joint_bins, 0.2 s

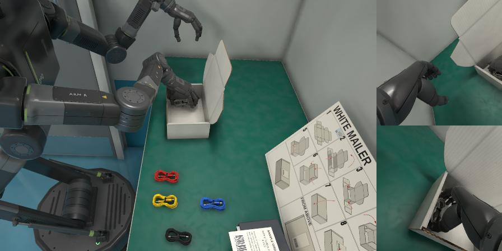R joints 72 -7 -93 69 34 -79 88, 511 138 820, 0 0 -100, 100 -6 0, 72, tips 15 5 125, 21 91 126, 4 93 125, -13 87 121, -27 88 110. L joints 42 24 6 103 35 -98 -9, 550 321 1015, 17 -4 -99, -96 24 -17, 62, tips 15 -8 125, 21 -85 125, 4 -85 125, -13 -86 121, -28 -88 109. Torso joints 292. Base. Camera 396 -690 1533, 12 69 -71, 99 -13 4

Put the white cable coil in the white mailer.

128 128 128 128 128 128 128 152 128 124 128 128 130 128 128 130 128 128 128 128 128 128 128 128 128 128 128 128 128 128 164 128 128 128 128 128 128 128 128 128 128 128 128 128 128 128 128 128 128 128
